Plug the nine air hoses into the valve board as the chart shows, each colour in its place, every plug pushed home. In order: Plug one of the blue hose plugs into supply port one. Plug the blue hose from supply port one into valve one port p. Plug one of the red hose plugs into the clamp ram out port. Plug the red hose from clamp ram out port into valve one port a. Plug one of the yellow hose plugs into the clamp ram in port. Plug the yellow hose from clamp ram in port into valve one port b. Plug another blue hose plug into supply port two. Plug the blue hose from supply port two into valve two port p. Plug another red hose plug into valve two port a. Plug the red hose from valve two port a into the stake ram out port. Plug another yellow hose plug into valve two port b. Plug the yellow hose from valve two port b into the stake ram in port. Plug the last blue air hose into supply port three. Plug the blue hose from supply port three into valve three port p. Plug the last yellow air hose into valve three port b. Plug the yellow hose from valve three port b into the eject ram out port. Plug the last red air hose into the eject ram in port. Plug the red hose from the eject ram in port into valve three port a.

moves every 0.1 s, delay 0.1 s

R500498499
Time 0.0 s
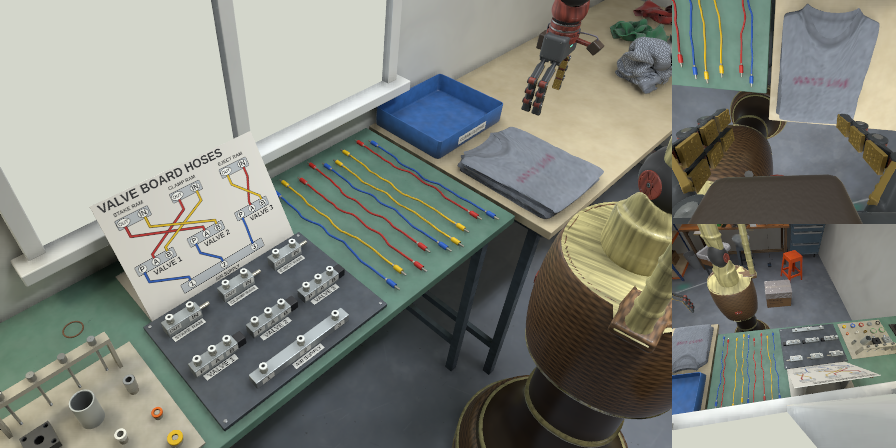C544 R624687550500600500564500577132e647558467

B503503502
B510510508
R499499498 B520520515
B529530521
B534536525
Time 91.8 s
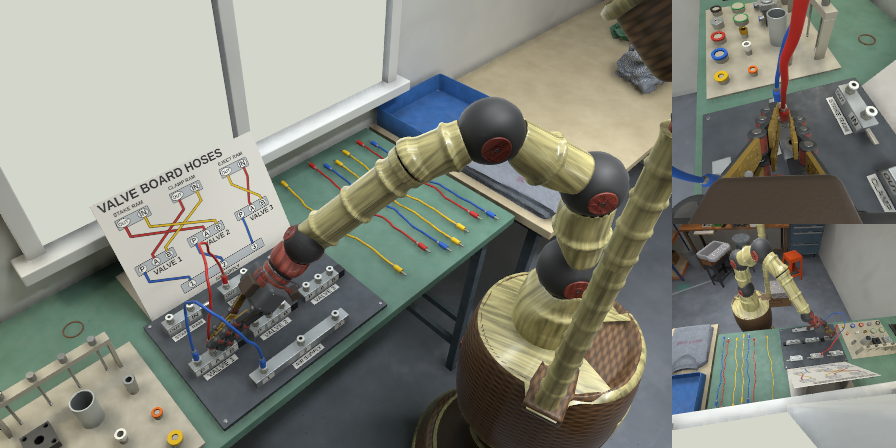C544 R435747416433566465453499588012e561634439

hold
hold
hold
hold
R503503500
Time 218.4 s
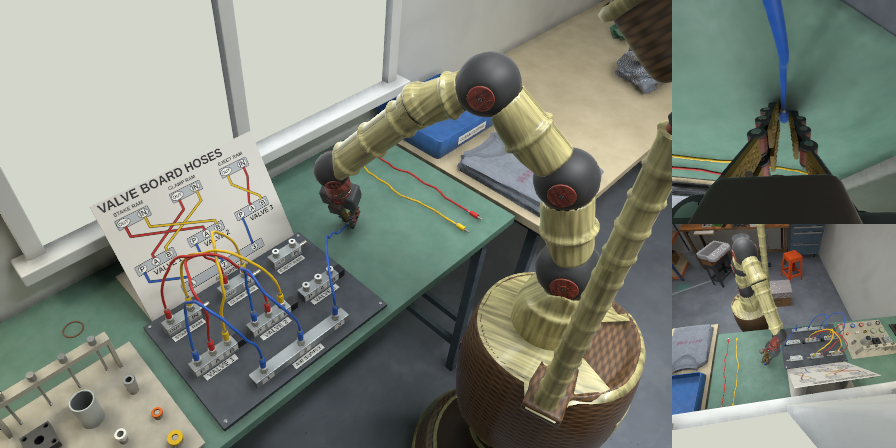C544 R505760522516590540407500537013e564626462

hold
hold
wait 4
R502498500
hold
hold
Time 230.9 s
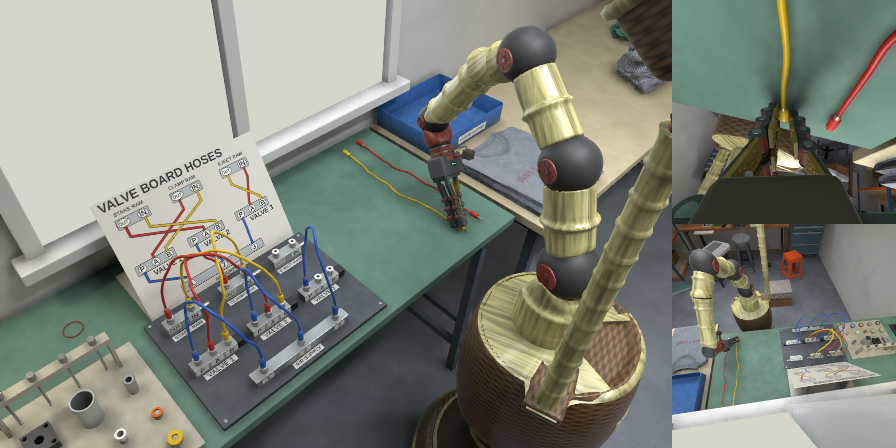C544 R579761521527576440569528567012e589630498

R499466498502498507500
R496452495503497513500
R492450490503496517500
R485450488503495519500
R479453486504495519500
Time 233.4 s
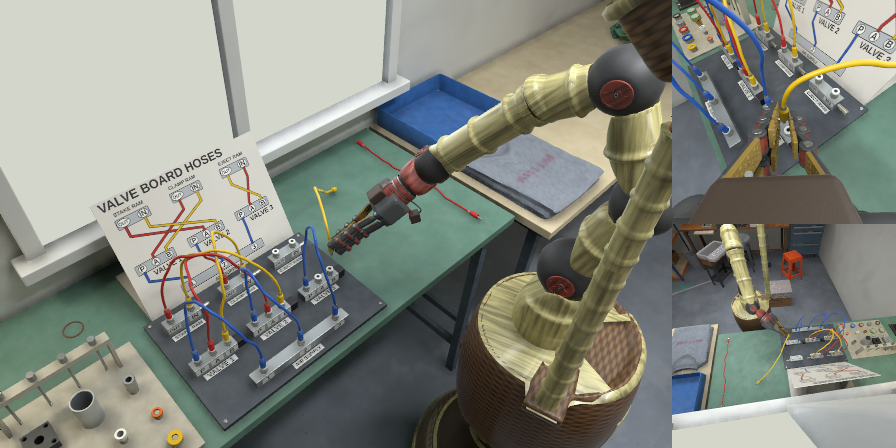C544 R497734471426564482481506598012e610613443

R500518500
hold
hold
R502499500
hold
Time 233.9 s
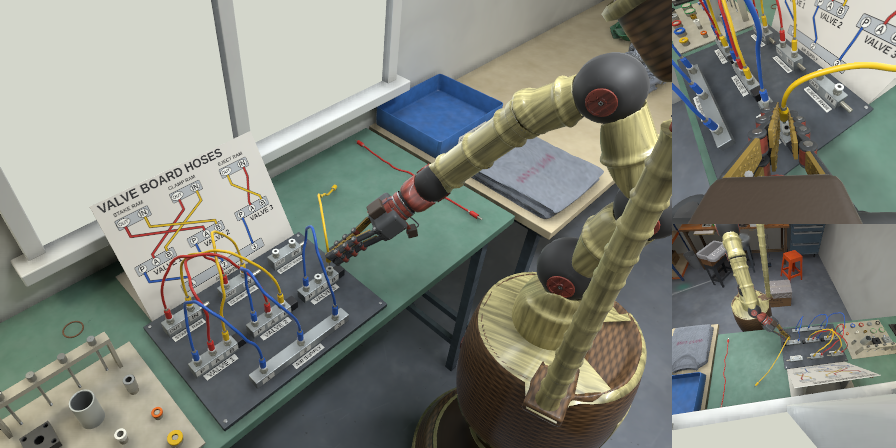C544 R497740471424562483482504598012e606617445

hold
R502499501
hold
R502498501
hold
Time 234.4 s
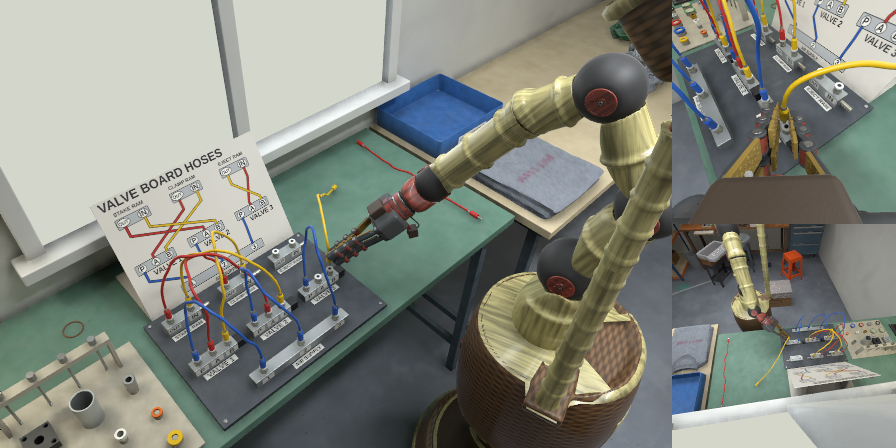C544 R497740471424562483482504598012e606617445

hold
hold
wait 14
R502503501503500502500
R502508501505500504500
R502508501
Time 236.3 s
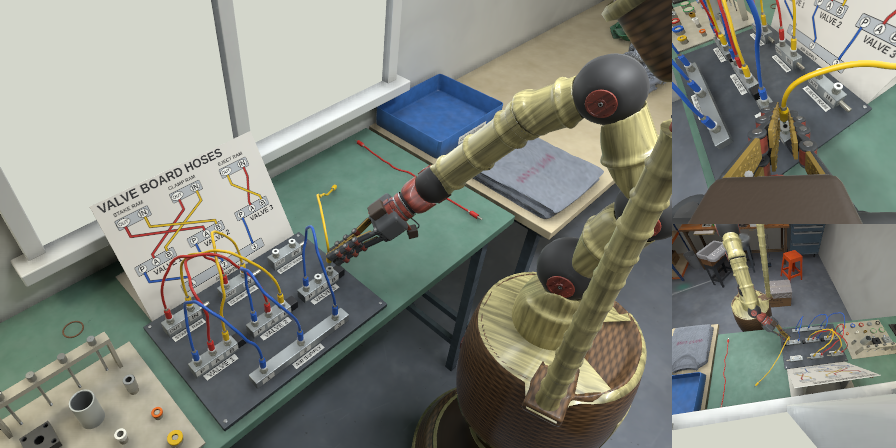C544 R497742471423562485481501598012e606618445

R502504501e496504503
R501503501e495501504
R501504500e495502504
Re496502502
hold
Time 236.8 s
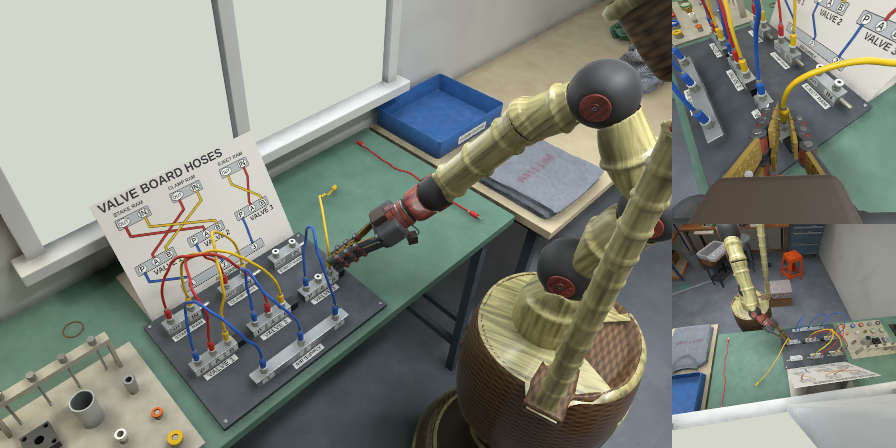C544 R497745471422561486481499598012e605620446

hold
hold
hold
R502505500
R502510500
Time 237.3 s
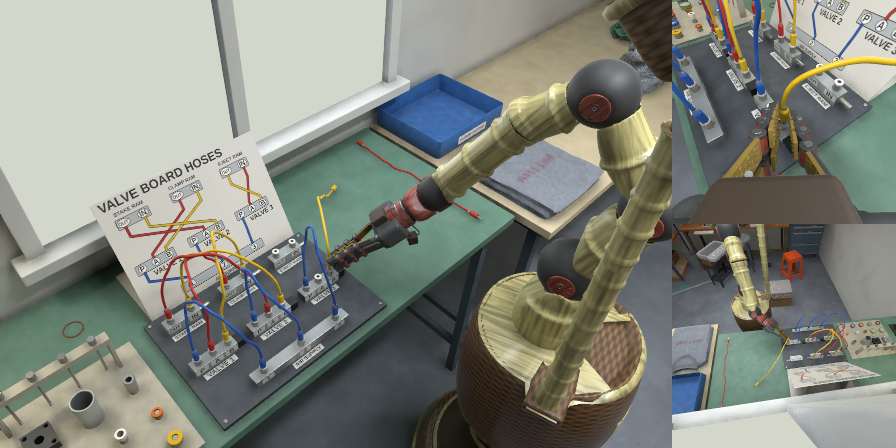C544 R497745471422561486481499598012e605620446

R503514500
R503513499
R503512499
R503509499501500498500
hold
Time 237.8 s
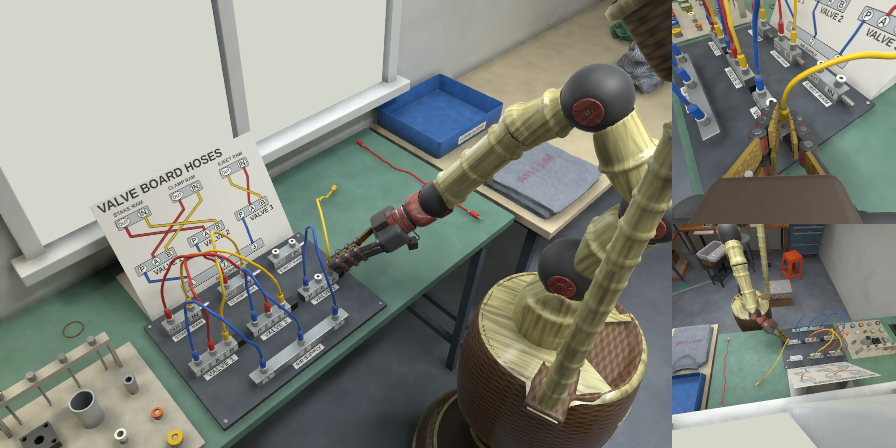C544 R497748471420558486481498598012e603623447

hold
hold
hold
hold
R502503500
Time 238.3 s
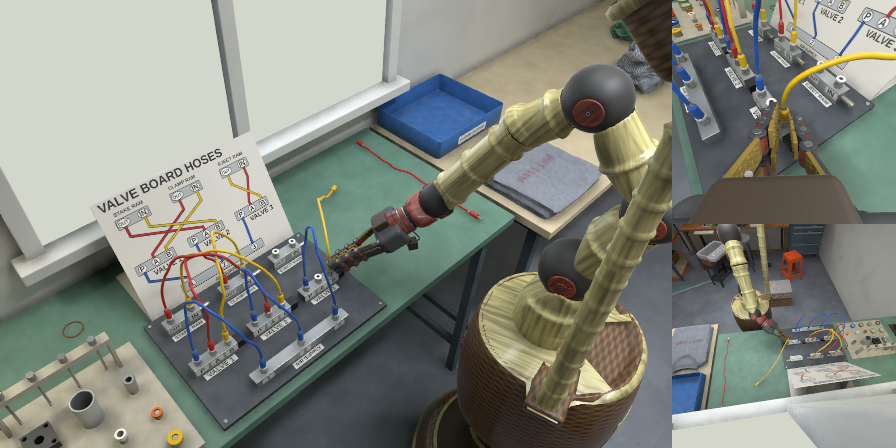C544 R497748471420558486481498598012e603623447

R501498500500500497515
R501497500500500497510
hold
hold
hold
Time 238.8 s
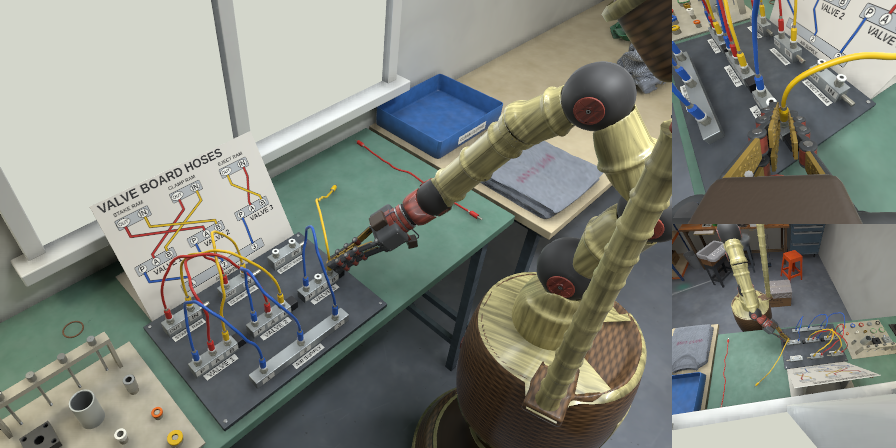C544 R497748471422560486481498598013e604622447

hold
R503497501
R514489503
R526479505500500499500
R532473506504497494500
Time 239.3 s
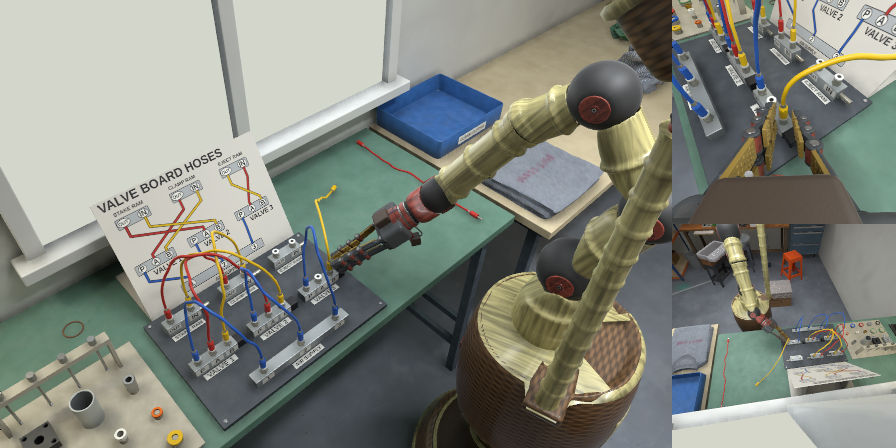C544 R501745472422561486481498598022e606621446

R530473507508494488500
R527474510510492485500
R524476515510491485500
R518480524511490485500
R510486532511490484500
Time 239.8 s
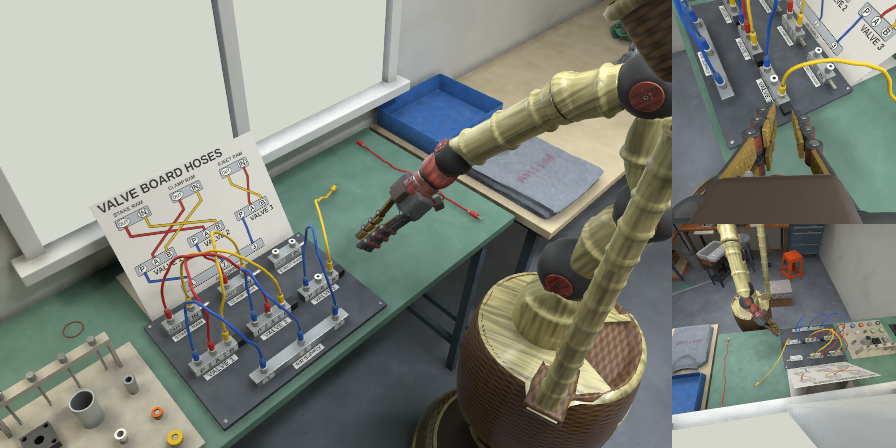C544 R515732477437577488468489594022e619610437

R499492538511490484500
R492497540510490485500
R488500541511489486500
R487500541511489486500
R485500541511488486500
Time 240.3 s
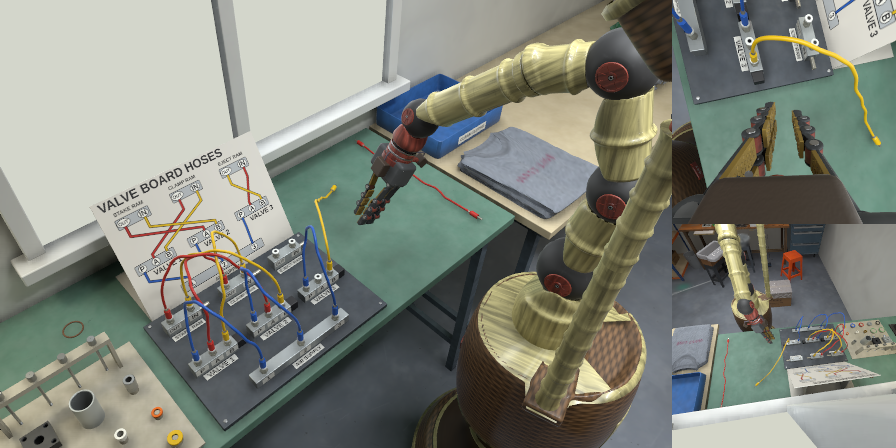C544 R513730494459591493449484585022e608607445

R485500541511488487500
R485501541511488488500
R485501541511488488500
R484502542511487488500
R484503543511487488500
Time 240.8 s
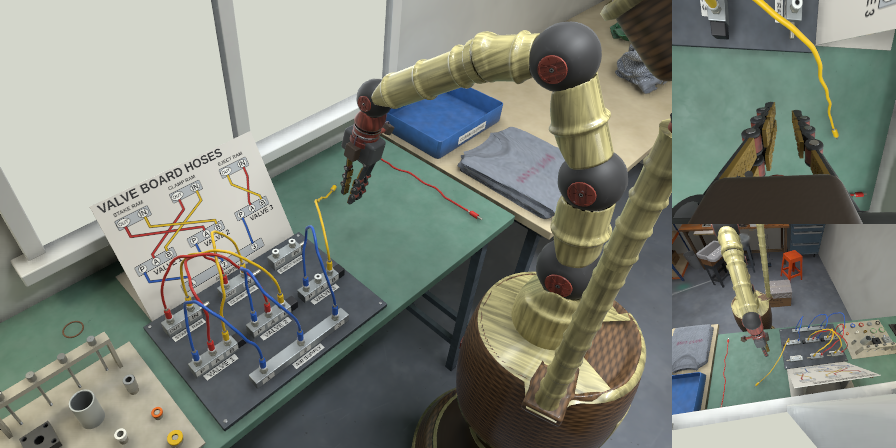C544 R504731518484599505427485566022e591611458

R484505543511487488500
R485506542512487489500
R485509541512486489500
R486514540512486489500
R488522537512486490500
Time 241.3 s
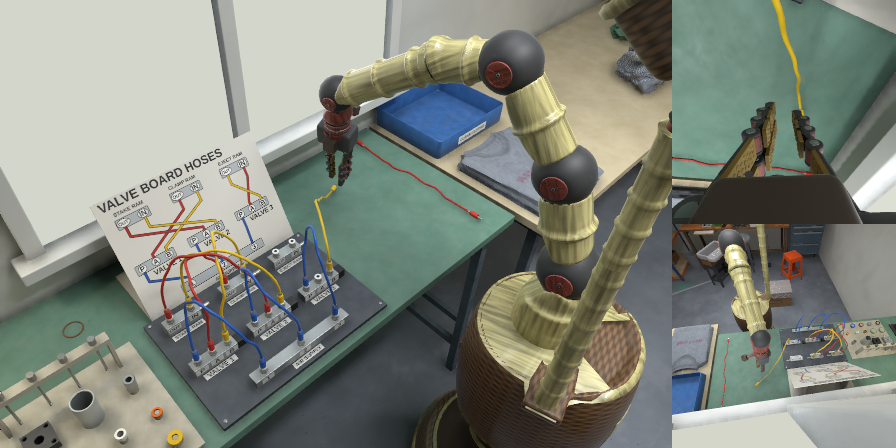C544 R496735540502598522410492544022e573619469

R492529533512487490500
R496533525511489492500
R498532517509491494500
R500520507505494497500
R500507502
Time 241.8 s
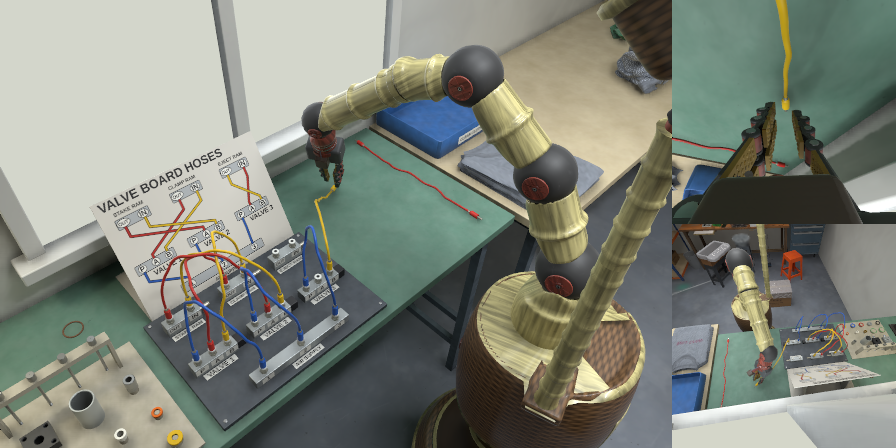C544 R493749553510592538403500526022e560629476

hold
hold
hold
R501499500
R501503501501501500500
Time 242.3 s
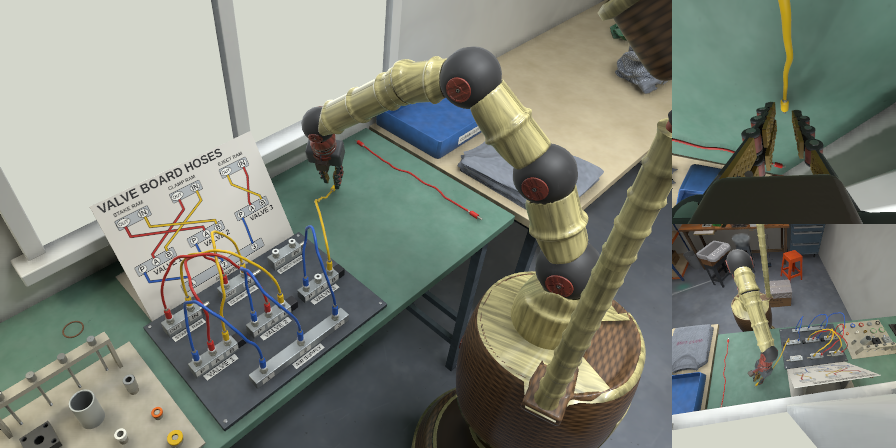C544 R493751553510591540403500524022e559630476

R502510504502503500500
R502516506502503500500
R502517508
R503514507
R503508505
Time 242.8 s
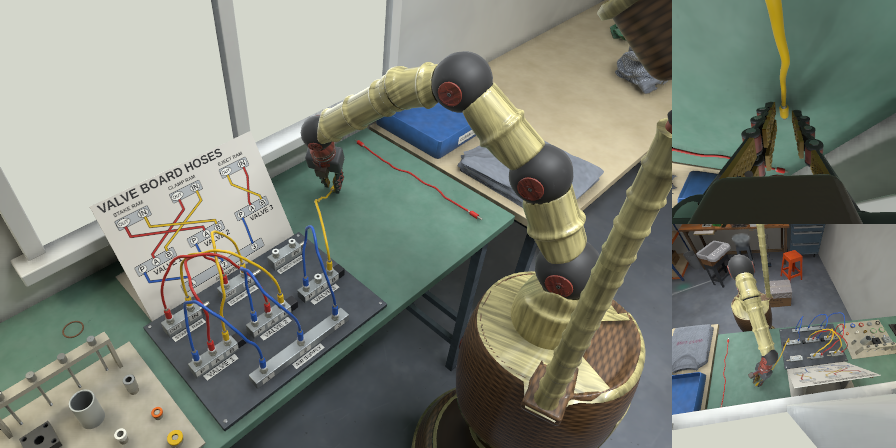C544 R493758556512590541404500527022e556633479

R502503502
hold
hold
R501498500500500500478
hold
hold
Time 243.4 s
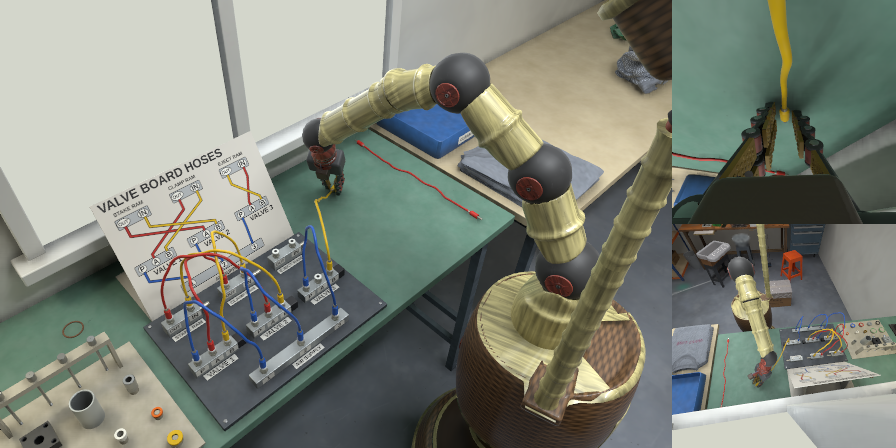C544 R494760557511590541404500527022e556635480

hold
hold
hold
hold
hold
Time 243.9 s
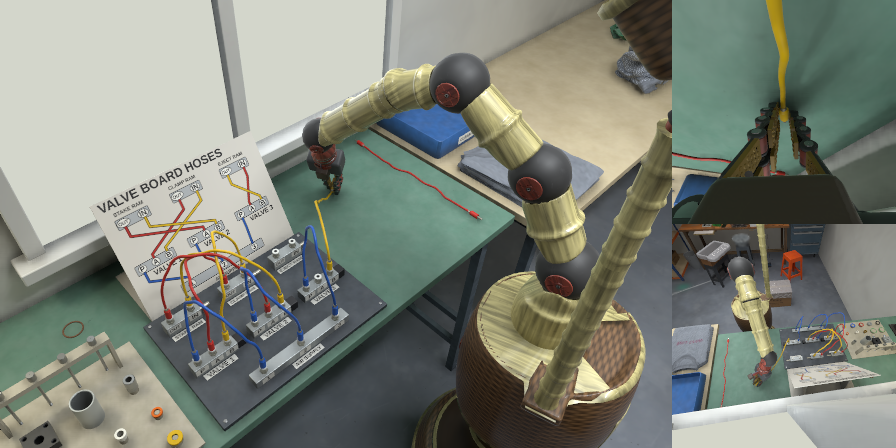C544 R494760557511590541404500527013e556635480

hold
hold
R501483499498500501500
R501465498495501503500
R500449496489503507500
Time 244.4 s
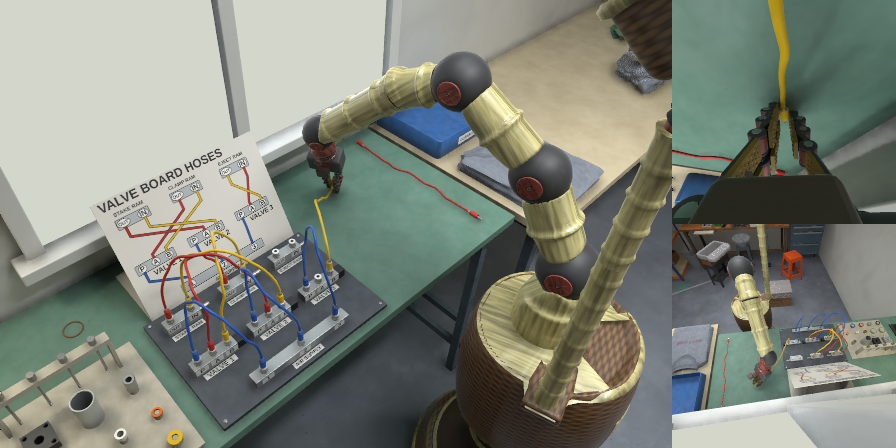C544 R493757557511591540404499527012e556634479

R499446493485504509500
R494445487483504510500
R491448480482504510500
R487453472482503509500
R485458466481504509500
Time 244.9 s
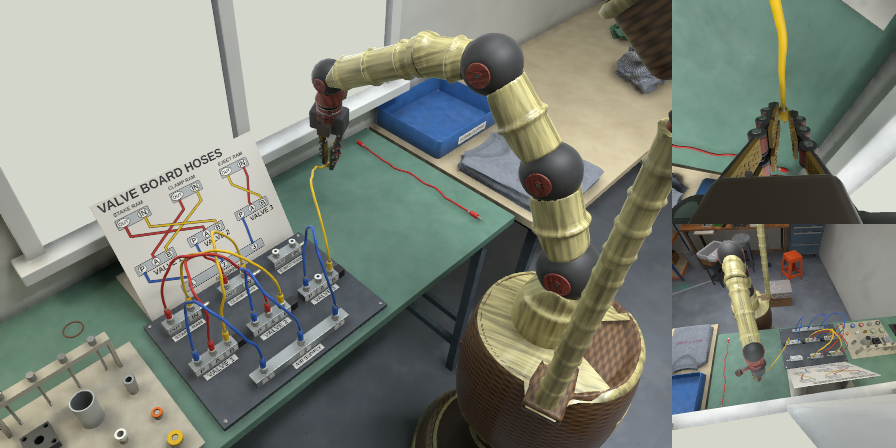C544 R490730550497599515406492534012e568624477

R482467459481504509500
R481474455481504509500
R479481451481504509500
R478485450481504508500
R479491449480503508500
